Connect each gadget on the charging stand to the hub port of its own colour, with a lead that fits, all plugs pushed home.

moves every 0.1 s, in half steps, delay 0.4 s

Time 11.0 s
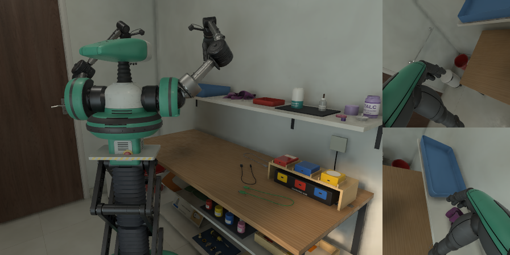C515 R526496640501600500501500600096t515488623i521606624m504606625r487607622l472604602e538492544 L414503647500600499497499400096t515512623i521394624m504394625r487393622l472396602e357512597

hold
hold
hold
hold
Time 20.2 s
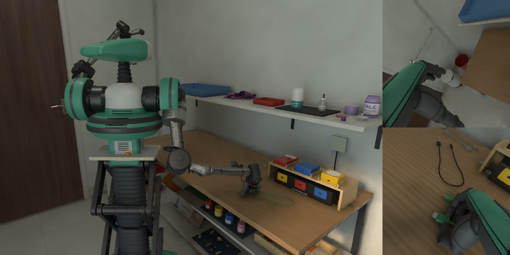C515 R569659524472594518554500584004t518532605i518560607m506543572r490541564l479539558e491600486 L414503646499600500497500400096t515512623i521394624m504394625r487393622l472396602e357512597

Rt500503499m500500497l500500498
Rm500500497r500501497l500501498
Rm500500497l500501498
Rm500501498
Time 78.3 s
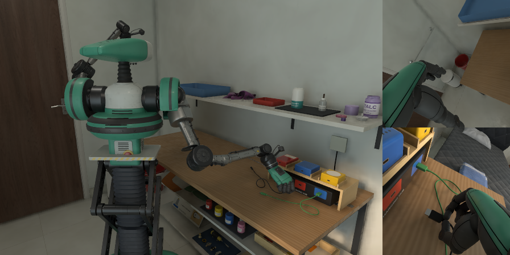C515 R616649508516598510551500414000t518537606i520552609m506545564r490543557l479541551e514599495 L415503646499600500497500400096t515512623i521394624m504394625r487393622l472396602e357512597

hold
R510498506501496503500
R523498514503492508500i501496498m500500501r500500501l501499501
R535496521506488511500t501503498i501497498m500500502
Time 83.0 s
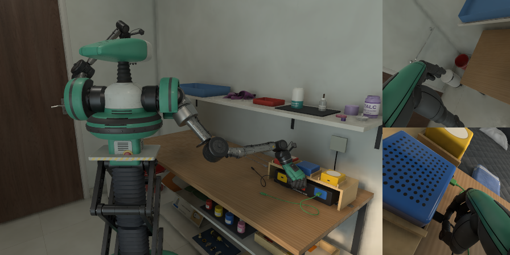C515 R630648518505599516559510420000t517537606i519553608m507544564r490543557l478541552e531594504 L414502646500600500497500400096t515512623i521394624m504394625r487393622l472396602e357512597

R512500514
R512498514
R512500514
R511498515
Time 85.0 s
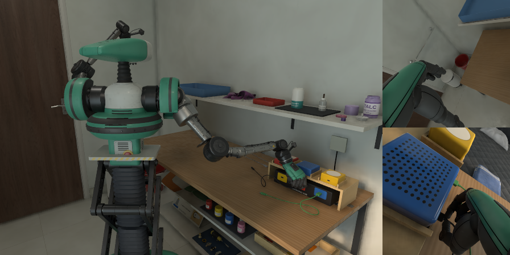C515 R631648520505598517559510420001t517535606i518557609m507545563r490543556l478541551e531593505 L414503646500600500497500400096t515512623i521394624m504394625r487393622l472396602e357512597

R466472482498468499500i500498500m500499504r500500502l500500503
R460472481498450499500t500501499i500498501m500499504r500500504l500500503
R457478482499438497500i500500501
R457484484500432496500t500504499i500499499m500499500r500500501l501500500
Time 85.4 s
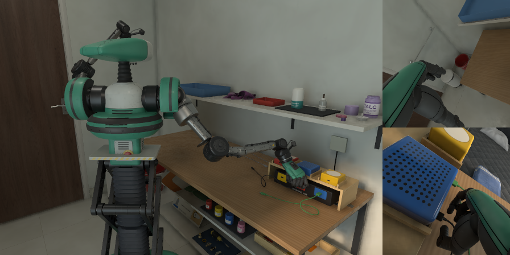C515 R629646519505598517561510422016t517527607i517570607m506545570r490541562l478539556e529593501 L415503646499600500497499400096t515512623i521394624m504394625r487393622l472396602e357512597

R458490487500430496500t500499500i500499500m500500501r500500501l501500500
R462494488500430496500t500501499i500497499m500500499r500500499
R463500489502430496500t500503499i501495499m500500497r500500497l500500498
R463504491502430496500t500505499i501494498
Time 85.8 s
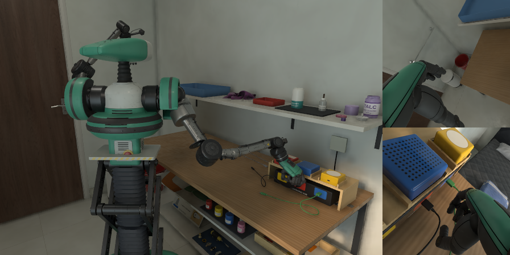C515 R622641516501599516585508447014t517528606i517569608m506544574r490540566l478539559e518593488 L414503646499600500497500400096t515512623i521394624m504394625r487393622l472396602e357512597

R464508492503430497500t500499501i500500501m500500502r500500501l500500501e476478469
R466512494503428497500m500500502l500500502e483492484
R467518495503428497500m500500502e492496494
R468522498504430495500m500500501r500500501
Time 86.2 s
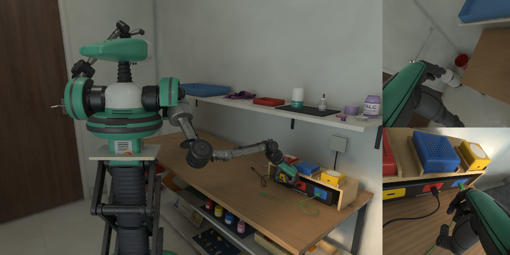C515 R613640513495599514600505499007t517531605i518564606m506543571r490540563l479539557e510587478 L414503646499600500497500400096t515512623i521394624m504394625r487393622l472396602e357512597

R472526499503436497500t500499500
R476530501503446497500
R484528502503462499500
R490526502501480498500
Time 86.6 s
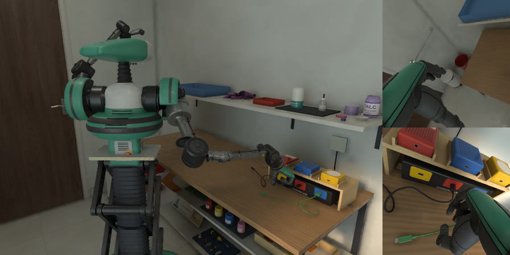C515 R607643512492599512591503541010t517529606i518566608m506543573r490540565l479539559e508586476 L414503646499600500497500400096t515512623i521394624m504394625r487393622l472396602e357512597

R495516502500492500500
hold
hold
hold
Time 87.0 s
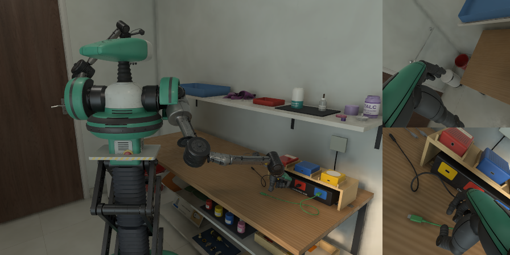C515 R602648513489599511573500568011t517528606i518566608m506543574r490540566l479539559e510587478 L415503646499600500497500400096t515512623i521394624m504394625r487393622l472396602e357512597

R495506507
R490514513500498500500
R484522517500496500500
R481526520
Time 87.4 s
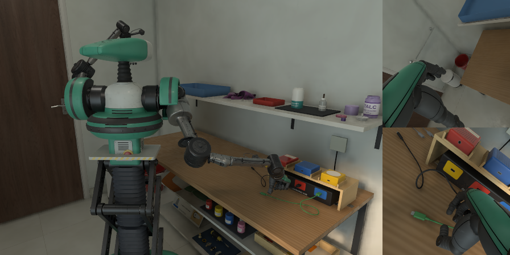C515 R602650513489599511572500570011t517528606i518566608m506543574r490540566l479539559e510587478 L414503646499600500497500400096t515512623i521394624m504394625r487393622l472396602e357512597

R479530519500498500500
R482530518500498500500
R488526512
R493520506500498500500
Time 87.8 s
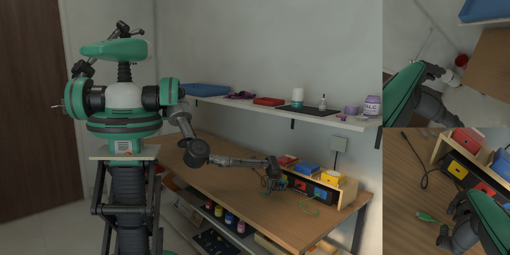C515 R599654516489599511570500571011t517528606i518566608m506543574r490540566l479539559e509589479 L415503646499600500497500400096t515512623i521394624m504394625r487393622l472396602e357512597

hold
R499504502
hold
hold
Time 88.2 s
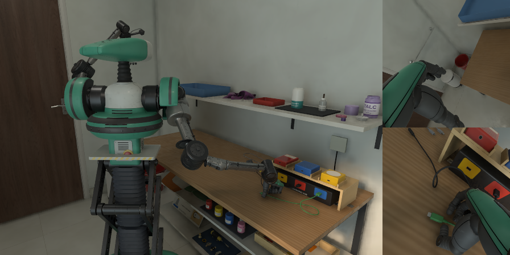C515 R597659519489599511570500572011t517528606i518566608m506543574r490540566l479539559e507591480 L415503646499600500497500400096t515512623i521394624m504394625r487393622l472396602e357512597

R500502500i500501500
R501502498t500500501
Rt500505501i500496501
hold
Rt500504500i501495500
R503502499t500502500i501495500
Ri501495500
Rt500502500i500495500
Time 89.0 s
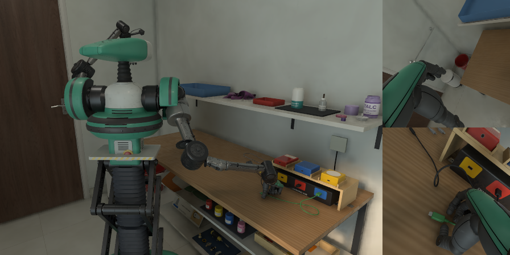C515 R597659518489599511569500572008t518530607i518564608m506543574r490540566l479539559e507591481 L414503646500600500497500400096t515512623i521394624m504394625r487393622l472396602e357512597

Rt500503500i500495500
Ri500495500
Rt500503500i501495500
Rt500500499i500499499
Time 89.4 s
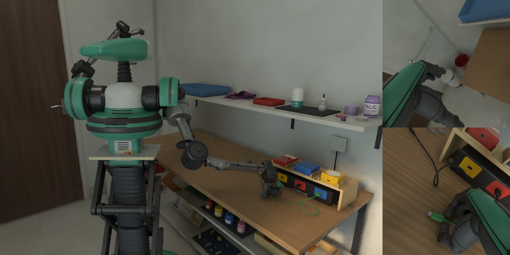C515 R597659518489599511569500572002t518533606i519558608m506543574r490540566l479539559e508591481 L414503646499600500497500400096t515512623i521394624m504394625r487393622l472396602e357512597

Rt500504498i501495497m500500498r500500498l500500499
Rt500507497i501493496m500500497r500500497l501500497
Rt500507497m500500497
Rm500500497r500500497l501501497
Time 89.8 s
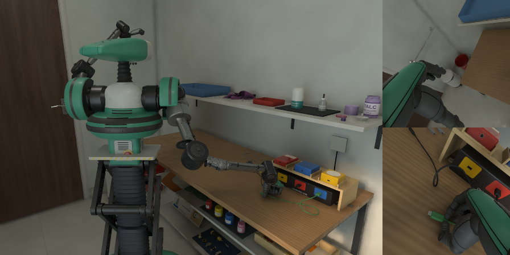C515 R597659518489599511569500572000t518535607i519554609m506543574r490540566l479539559e508591481 L414503646500600500497500400096t515512623i521394624m504394625r487393622l472396602e357512597

Rt501505498i501496498m500500497r500500497
Rt501503499i501497499m500500497r500500497l500500498
Rt501504498i501496498m500500497r500500497l500500498
Rt501505498i501495498m500500497r500501498l500500498
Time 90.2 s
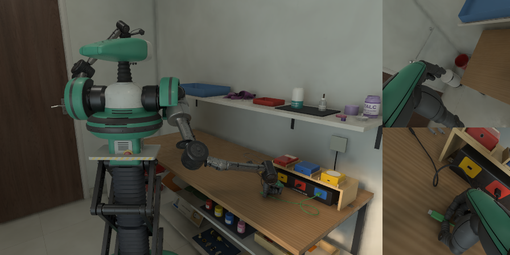C515 R597659518489599511569500572000t517537606i519552607m506543571r490540563l479539557e508591481 L414503646499600500497500400096t515512623i521394624m504394625r487393622l472396602e357512597

Rt501506497i501494497l500501498
R497498501m500501498r499501499
R497492501t500507496i500493496m500501498r499501498l500501499
R500484500t501506497i500494497l500501499
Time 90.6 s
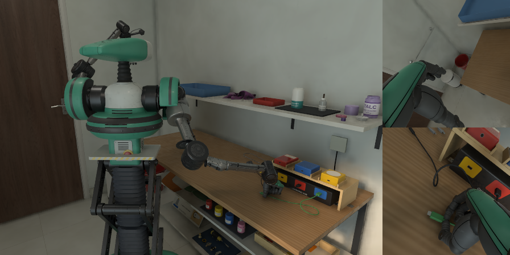C515 R597659518489599511569500572000t518537606i520552607m507543567r490540559l479540554e508591481 L414503646499600500497500400096t515512623i521394624m504394625r487393622l472396602e357512597

R503474497500506500500t500504498i500496498m500501499r500501499
R502466494500514500500
R504462491500532500500
R507462488500548500500m500500501
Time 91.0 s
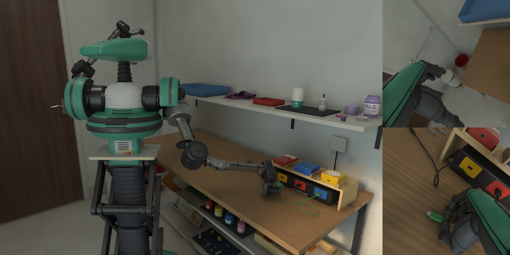C515 R597658519489599511569500572000t517537606i519552607m507544564r490542557l478541552e507590480 L415503646499600500497500400096t515512623i521394624m504394625r487393622l472396602e357512597

R509466482500560500500
R510468480498564499500t501505498
R512472481498566499500t501506497i501495497m500500499
R516474483498568499500t501507497i501494497r500501499e474530522
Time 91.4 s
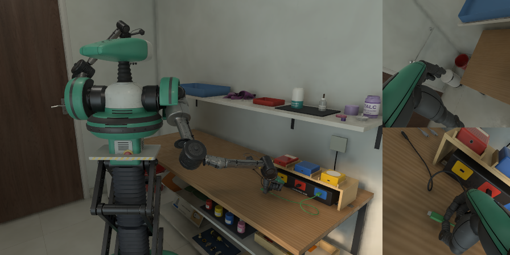C515 R597652517490599512579500561000t517536606i519552608m507545563r490542557l478542552e503589477 L415503646499600500497500400096t515512623i521394624m504394625r487393622l472396602e357512597

R517474481500568500500i501494496
R518474482500568500500t501508496i501493496
R518472482497566501500
R519470484497566501500
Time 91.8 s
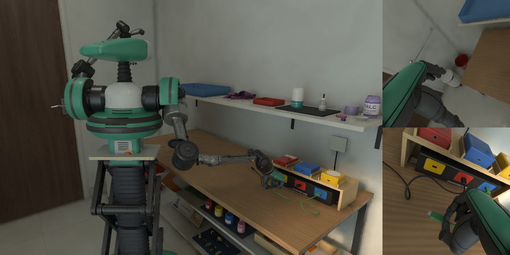C515 R600646513497599514598500521000t517537606i519552608m507545564r490542557l478542551e496591477 L414503646499600500497500400096t515512623i521394624m504394625r487393622l472396602e357512597

R521468485497566501500
R523468486497568501500
R526468489497566501500
R529470493497566501500
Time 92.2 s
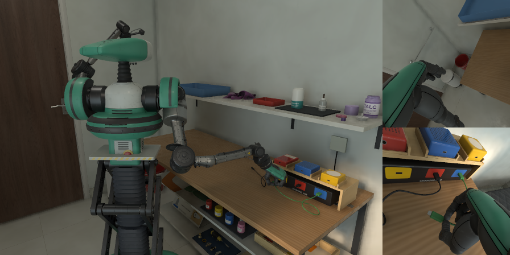C515 R604640509503599514597500475000t517537606i519552608m507545563r490543556l478542551e496598485 L414503646499600500497500400096t515512623i521394624m504394625r487393622l472396602e357512597

R531476498498560504500
R531482504498552504500e566498540
R527490509499534502500
R520498508497518501500
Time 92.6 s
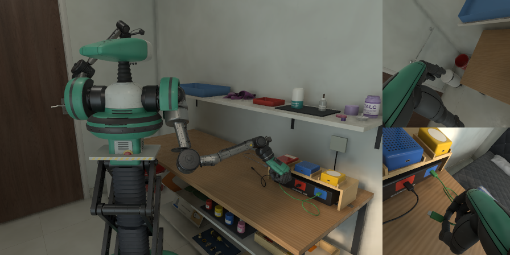C515 R608634506509599510576500435000t517537606i519552608m507545563r490543556l478542551e505603494 L415503646499600500497500400096t515512623i521394624m504394625r487393622l472396602e357512597

R513500505
hold
R500500500500500500500
hold
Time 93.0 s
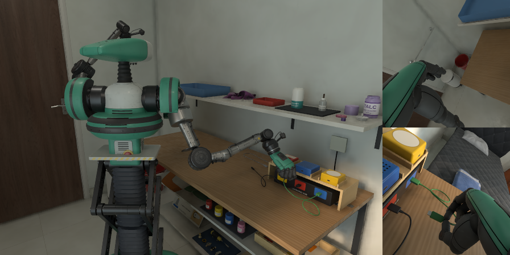C515 R614631507511599507552500415000t517537606i519552608m507545563r490543556l478542551e515602501 L415503646499600500497500400096t515512623i521394624m504394625r487393622l472396602e357512597

hold
hold
R511498509502500501500
R525498517503500503500
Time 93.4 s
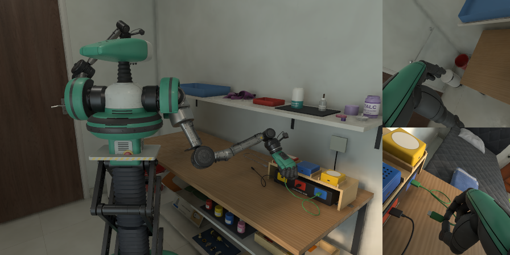C515 R615631507510599506551500414000t517537606i519552608m507545563r490543556l478542551e516602501 L414503646499600500497500400096t515512623i521394624m504394625r487393622l472396602e357512597

R539498527502498505500
R547498532502498505500
R547498532503498503500
R542496528503500503500
R532498522
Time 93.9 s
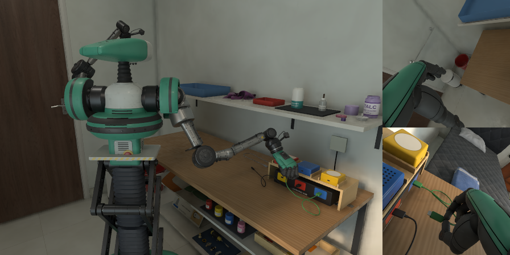C515 R618631509509599507551502414000t517537606i519552608m507545563r490543556l478542551e521600504 L414503646500600500497500400096t515512623i521394624m504394625r487393622l472396602e357512597

R522498515502500501500
R511500509
R507498505
R503498503
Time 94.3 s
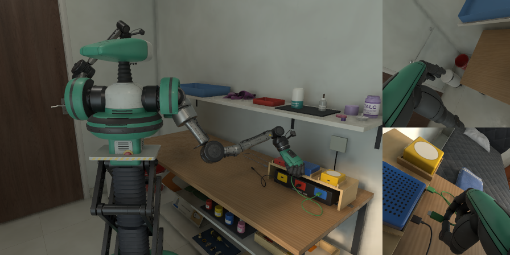C515 R627631516506599509551505414000t517537606i519552608m507545563r490543556l478542551e530597510 L415503646499600500497500400096t515512623i521394624m504394625r487393622l472396602e357512597

hold
hold
R500500500
hold
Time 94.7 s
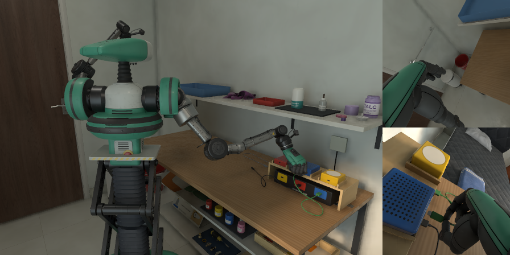C515 R629631517505599510551506414000t517537606i519552608m507545563r490543556l478542551e532596511 L415503646499600500497500400096t515512623i521394624m504394625r487393622l472396602e357512597

hold
R502498501
R503496503
hold
R501498503
R502500501
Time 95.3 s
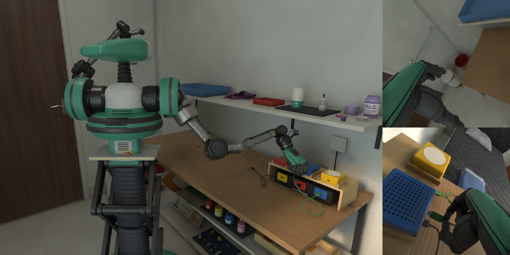C515 R629631518506599510551506414000t517537606i519552608m507545563r490543556l478542551e532596511 L415503646499600500497500400096t515512623i521394624m504394625r487393622l472396602e357512597

R504500502
R504498502
R503498503
R503498503
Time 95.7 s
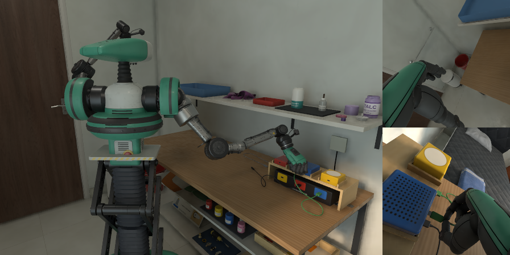C515 R630630518506599510551505414000t517537606i519552608m507545563r490543556l478542551e532595511 L415503646499600500497500400096t515512623i521394624m504394625r487393622l472396602e357512597

R503500503
R503498503
R503498503
R503498503
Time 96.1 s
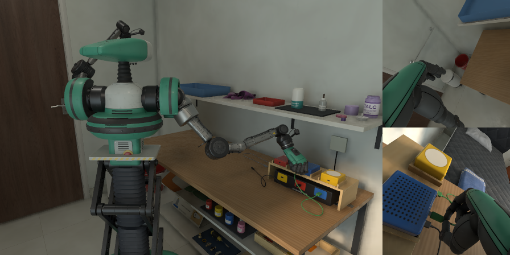C515 R630630519506599510551506414000t517537606i519552608m507545563r490543556l478542551e533595512 L414503646499600500497500400096t515512623i521394624m504394625r487393622l472396602e357512597

R503500503
hold
hold
R503498503
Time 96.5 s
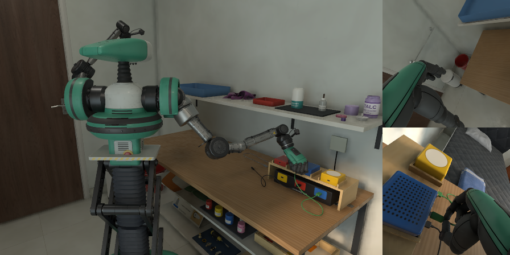C515 R631630519506599510551506414000t517537606i519552608m507545563r490543556l478542551e533595512 L414503646500600500497500400096t515512623i521394624m504394625r487393622l472396602e357512597

R505498504
R507498505
hold
R506498507
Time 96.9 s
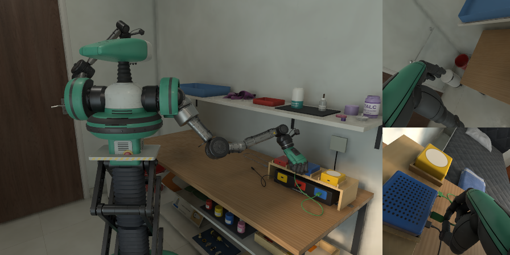C515 R631630519506599510551506414000t517537606i519552608m507545563r490543556l478542551e533595512 L414503646500600500497500400096t515512623i521394624m504394625r487393622l472396602e357512597

R508498508
hold
hold
hold
R508498508
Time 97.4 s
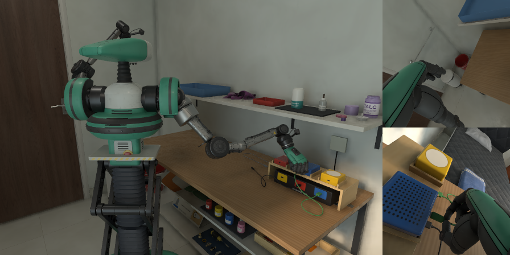C515 R631630519505599510551506414000t516537606i519552608m507545563r490543556l478542551e534595512 L414503646500600500497500400096t515512623i521394624m504394625r487393622l472396602e357512597

R509498510
R511498511
R511498511
R511498511
R512498514
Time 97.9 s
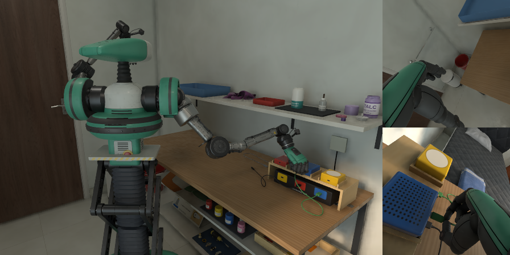C515 R631630519505599510551506414000t516537606i519552608m507545563r490543556l478542551e534594513 L414503646500600500497500400096t515512623i521394624m504394625r487393622l472396602e357512597

R514498514
R514498514
R514498514
hold
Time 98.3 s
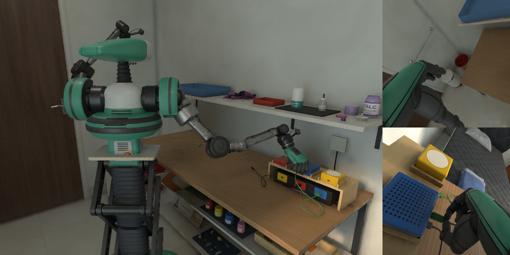C515 R631630519505599510551506414000t516537606i519552608m507545563r490543556l478542551e534594513 L414502645500600500497500400096t515512623i521394624m504394625r487393622l472396602e357512597

hold
hold
R507498509
R504498506t502503498i501497497m500500502r500499502l501499501
